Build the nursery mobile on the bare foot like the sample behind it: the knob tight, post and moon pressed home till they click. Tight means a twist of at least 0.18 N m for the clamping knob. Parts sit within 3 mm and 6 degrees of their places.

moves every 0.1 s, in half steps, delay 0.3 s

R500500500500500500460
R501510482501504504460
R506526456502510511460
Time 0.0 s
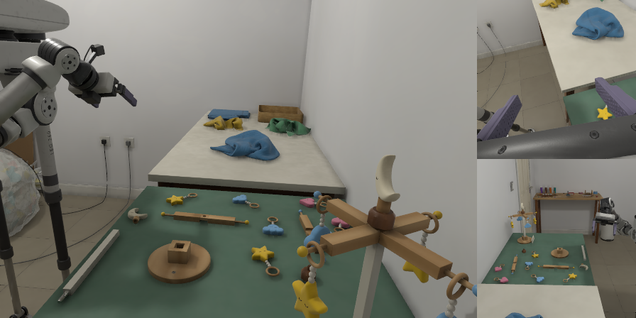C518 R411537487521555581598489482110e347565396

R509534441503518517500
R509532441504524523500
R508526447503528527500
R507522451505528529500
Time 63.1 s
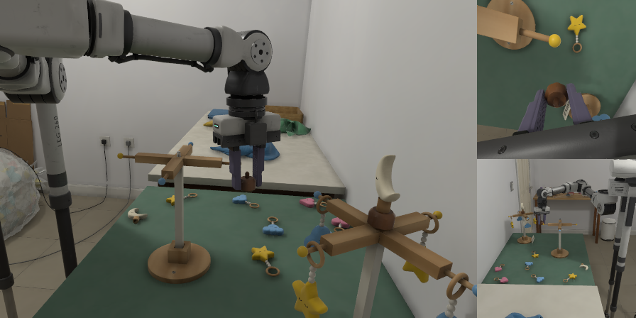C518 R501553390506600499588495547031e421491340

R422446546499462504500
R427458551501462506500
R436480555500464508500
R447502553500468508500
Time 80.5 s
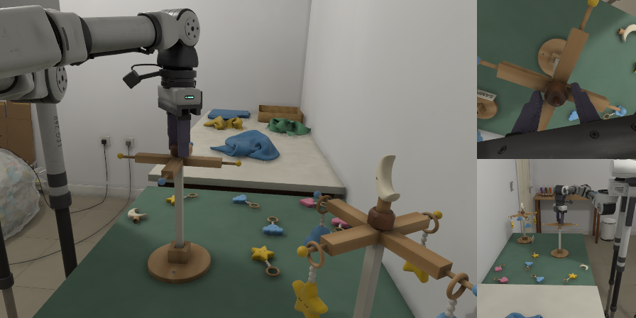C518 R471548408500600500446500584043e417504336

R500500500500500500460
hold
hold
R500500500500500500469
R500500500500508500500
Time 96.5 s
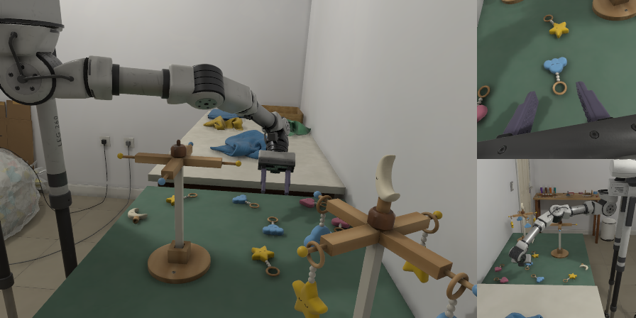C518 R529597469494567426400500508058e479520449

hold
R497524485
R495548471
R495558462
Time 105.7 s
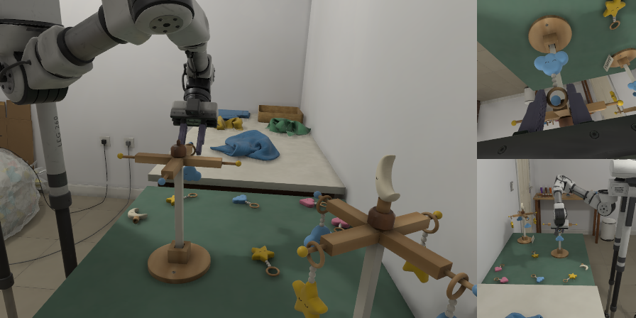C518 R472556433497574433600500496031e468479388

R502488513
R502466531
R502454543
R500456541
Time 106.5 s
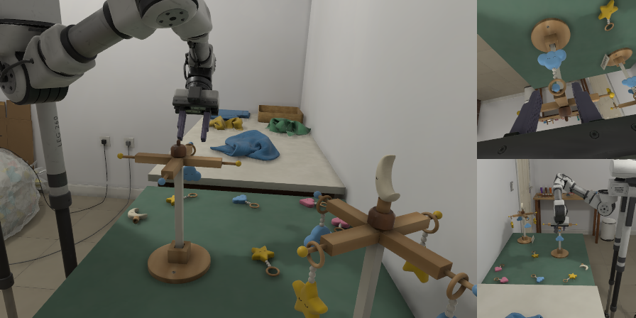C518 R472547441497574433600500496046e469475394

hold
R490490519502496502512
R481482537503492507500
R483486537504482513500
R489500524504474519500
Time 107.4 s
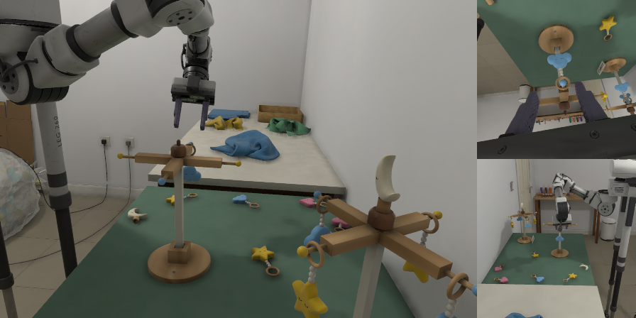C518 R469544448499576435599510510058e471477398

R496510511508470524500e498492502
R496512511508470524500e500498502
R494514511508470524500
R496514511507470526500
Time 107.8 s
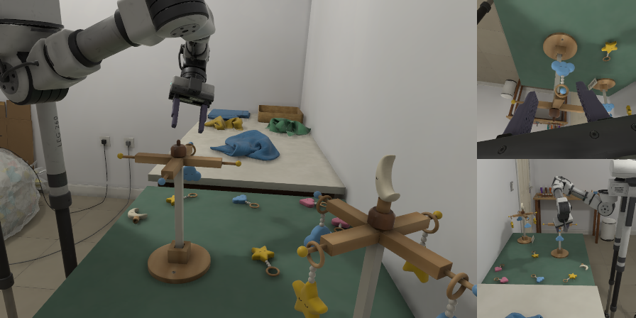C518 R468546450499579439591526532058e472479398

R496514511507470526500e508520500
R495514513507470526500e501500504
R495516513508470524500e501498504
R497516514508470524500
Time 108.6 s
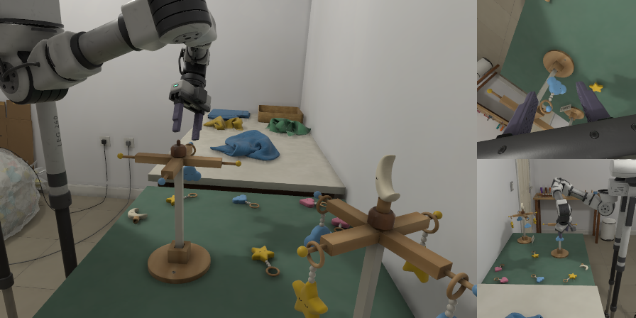C518 R466551455495584446556547568058e474485398

R496522520509470526500
R498522520509470526500e510520512
R500522522509472526500e506506520
R499522524510472524500e509512518
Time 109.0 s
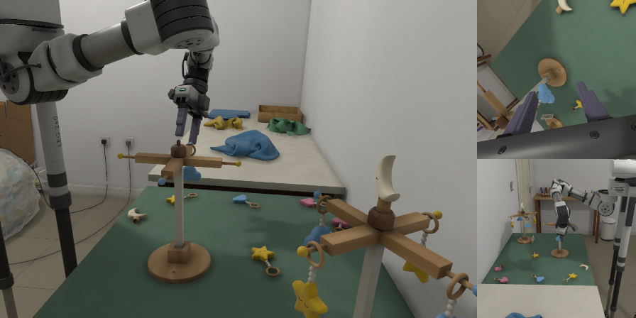C518 R465555459490586450531550581058e476488400

R499524524509472526500e511520518
R499524524509472526500e508510522
R501524529511472527500e508510524
R502524531512472525500
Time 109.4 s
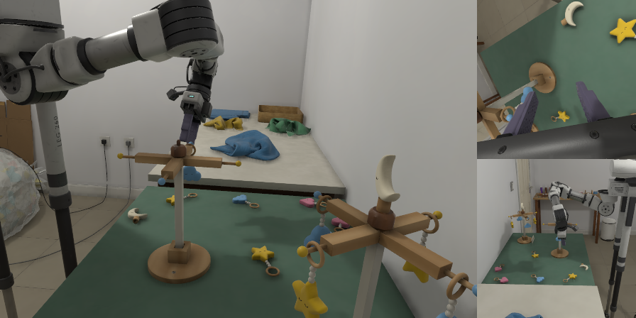C518 R465560464484587453505548587058e478490403

R504526533512472525500e512532521
R504528533511474527500e509516528
R503528535513474527500e508516532
R505526538514474525500
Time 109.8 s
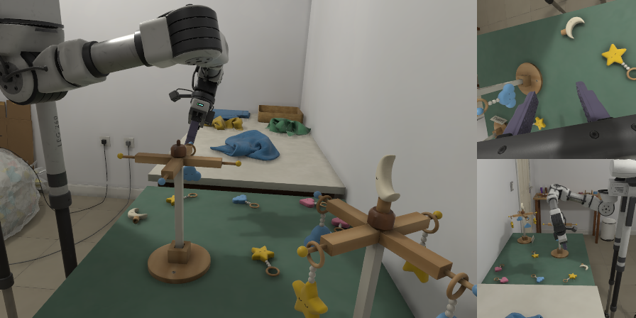C518 R465565470477586455478541589058e480495408

R507528540514472525500
R508530542515472525500e509532538
R507530546516472523500e506518544
R509532549516474521500e505526546
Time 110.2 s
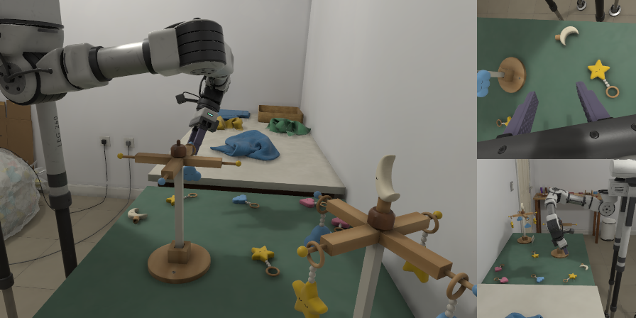C518 R466570477469585457456527586058e482500415

R511542559516476521500e505542550
R513552568515480519500e503552560
R513566572508488510500e499558569
R508574563
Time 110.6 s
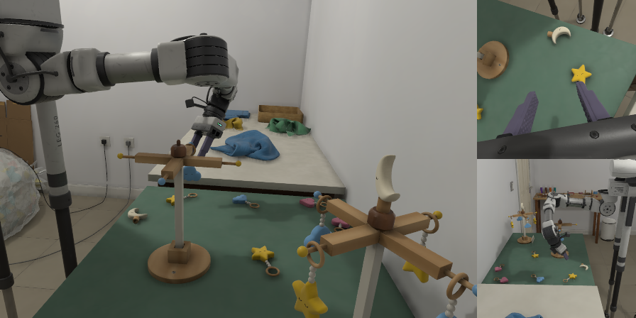C518 R467577487462583460437509577058e483507424

R499572538
R493558513
R494534499
hold
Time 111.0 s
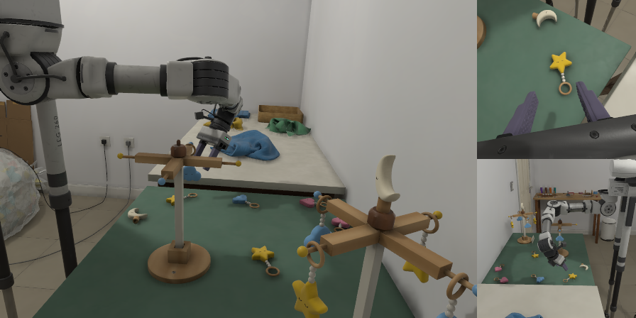C518 R469590500459583461431500572058e482518437

hold
R500500500
R498504498
R491526492
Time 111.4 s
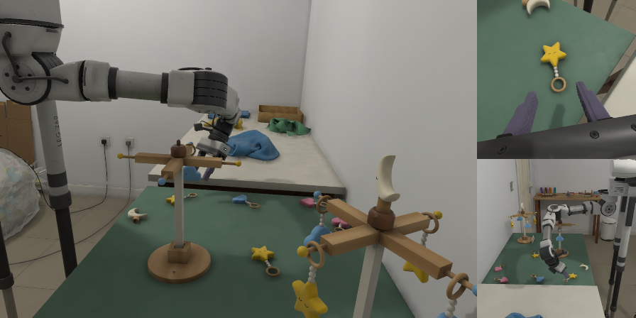C518 R468596501460583461431501572058e482520438

R485548485502502500500
R481558482
R483552482
R484544487
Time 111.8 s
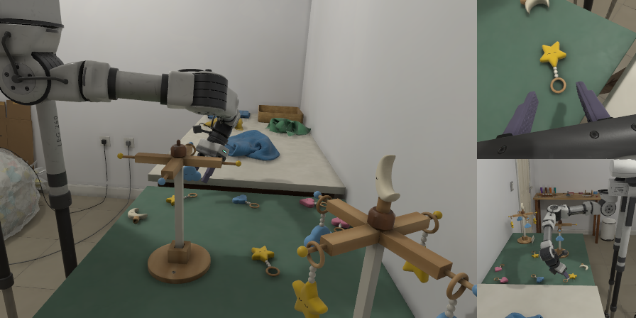C518 R467601499460583462431500573058e482523436

R490536490
R493522495
hold
hold
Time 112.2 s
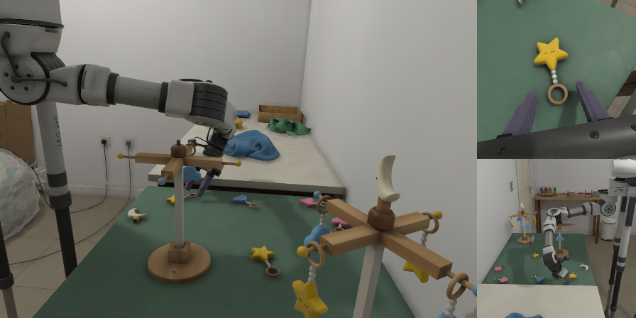C518 R464611496459583462432500573058e481528434

R500498500500500500460
R500498500500500500460
R500500500500500500460
hold
R502500500500500500460
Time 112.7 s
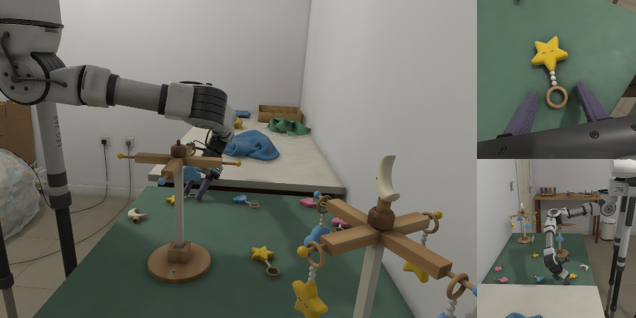C518 R463611496459583462432500573058e481528434

R500500500500500500466
R500500500
hold
hold
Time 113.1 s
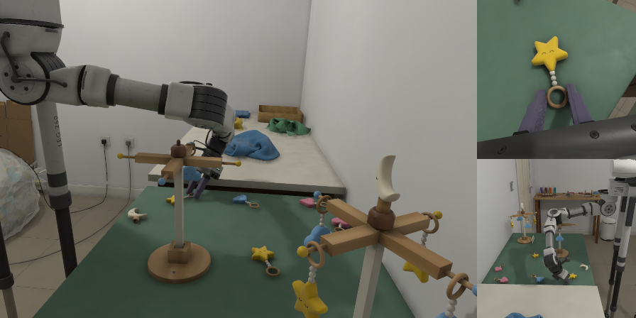C518 R463612496459583462432500573031e481528434

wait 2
R500468500
R500434500e506458489
R502406500e507444485
R500398502e505442487
R500394502e504442489
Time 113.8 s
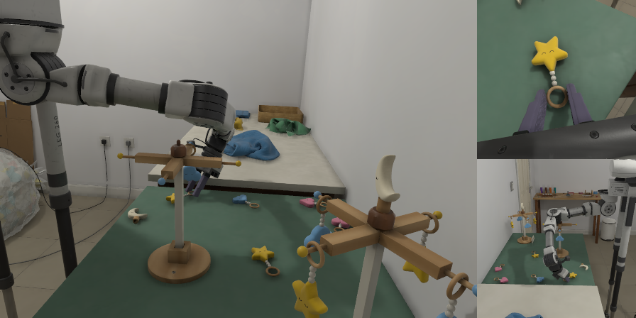C518 R464605496460583462432500573031e482524433

R500396500e502444492
R498396500e500446492
R500392500e497446493
R498394500e493430497
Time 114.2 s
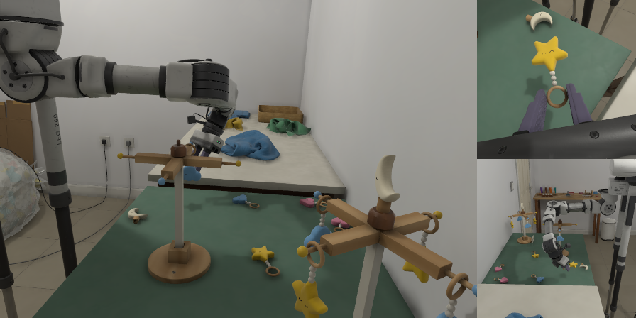C518 R464585496460583462432500573031e483513430

R500392500e486412497
R500394502e484418497
R500396502e486440497
R500398500e487450495
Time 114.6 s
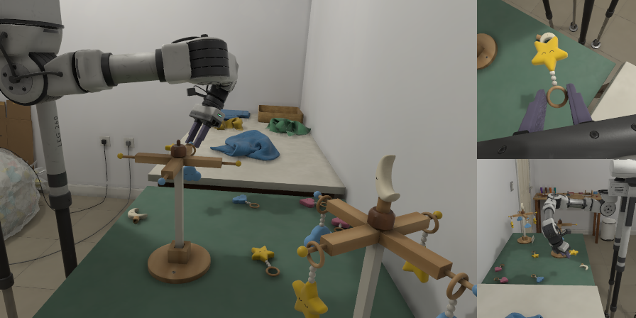C518 R464563496460583462432500573031e481498429

R500404500e486454497
R500420500e488464500
R500442500e490474500
R500470500e494486501
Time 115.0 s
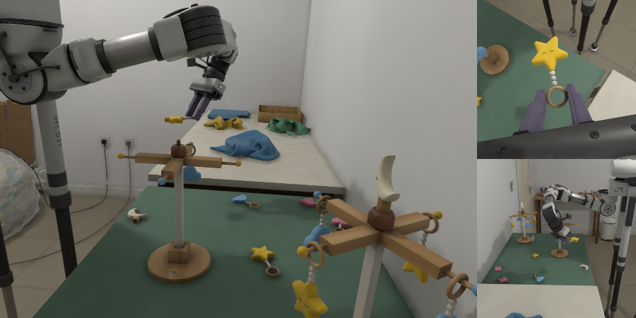C518 R464542496460583462432500573031e478486428

R500488500500500502500
hold
hold
hold
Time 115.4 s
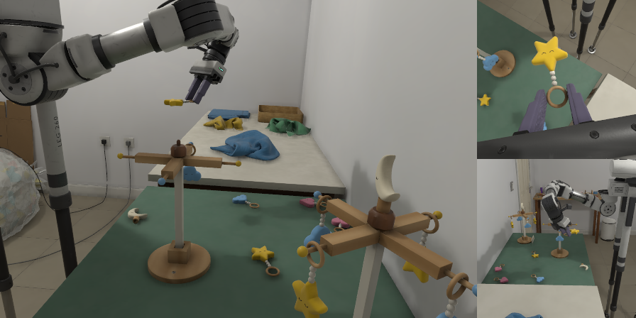C518 R464534496459583462432500573031e477483428

hold
B501499500
B504493500
B509486500
B514477500
B519470500
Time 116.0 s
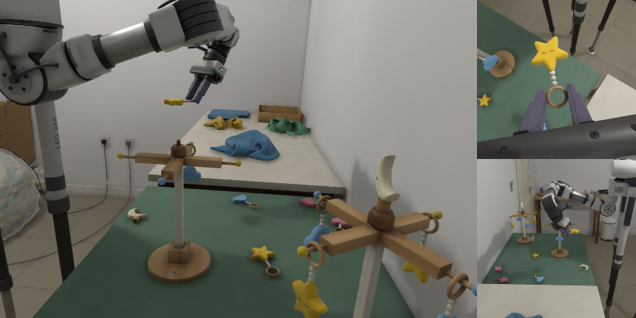C518 R464534496459583462432500573031e477483427

B522465500
B524461500
B526459500
B526458500
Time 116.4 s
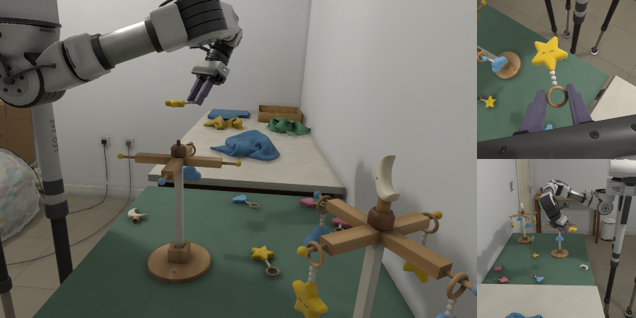C518 R467534485459583462432500573031e482483415

B526460500
B524462500
B521467500
B517472500
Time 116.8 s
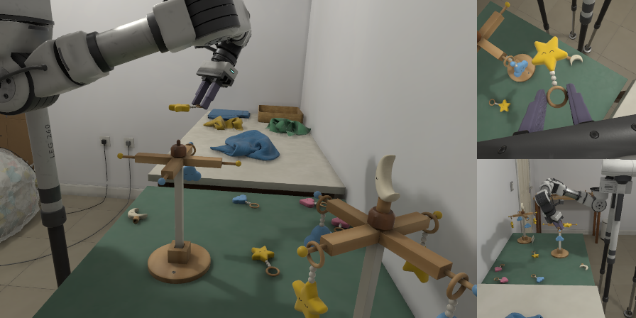C518 R474534466459583462432499573031e488483396

B513479500
B509486500
hold
hold
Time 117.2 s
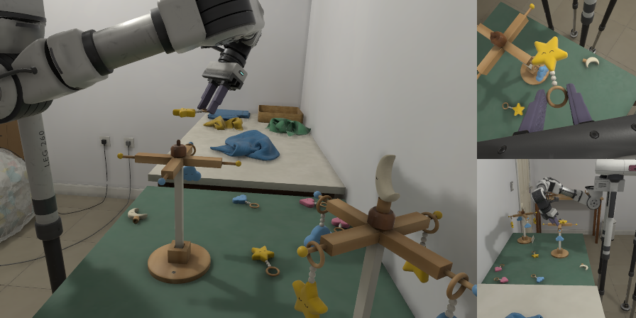C518 R479534451459583462432499573031e493483383

hold
hold
hold
hold
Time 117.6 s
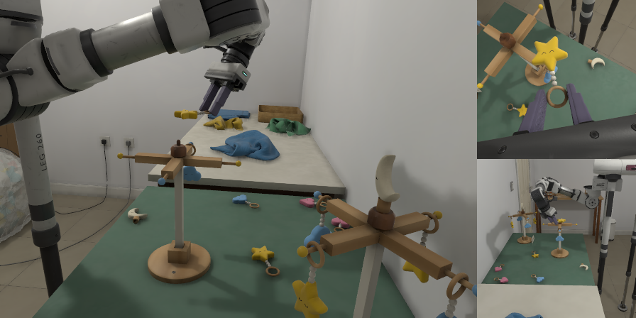C518 R480534449459583462432500573031e493483381

hold
hold
R509502485496510497500
R518504471491522494500
R521504467487532491500
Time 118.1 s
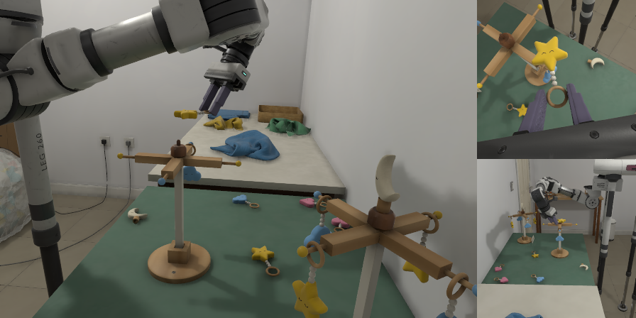C518 R480534449459583462432500573031e493483381

R517500473485536491500
R514498478485536491500
R514496482485536491500e489478482
R514496482485536493500e489476484
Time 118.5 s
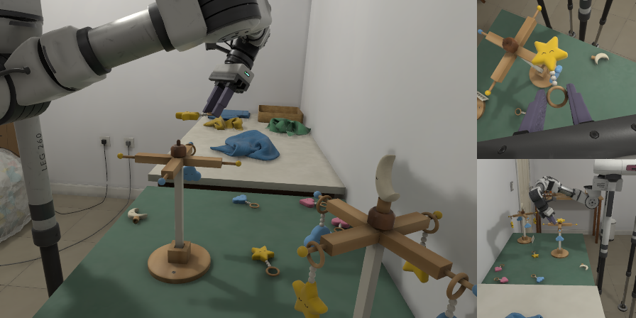C518 R483535444457583464444507583031e493481375

R516494483483538493500
R514494482483538493500e495490483
R514494480483536493500e502508478
R516494481483536493500e500506478
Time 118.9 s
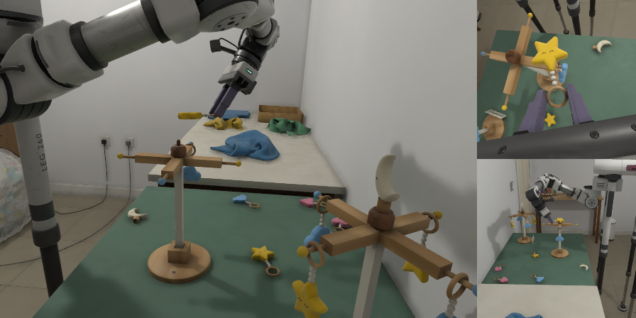C518 R486534440452581467468519593031e491477372

R516494481483536493500
R516494481481536494500
R514494480481536494500e501508482
R516496481481536494500e504512480
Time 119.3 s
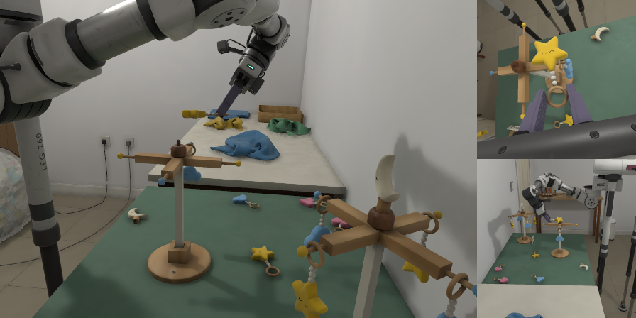C518 R489533436448580470495532595031e491477368

R516498479481536494500e497498483
R516496481481534494500
R516496481481534494500e497498485
R518496481480536496500e503512482
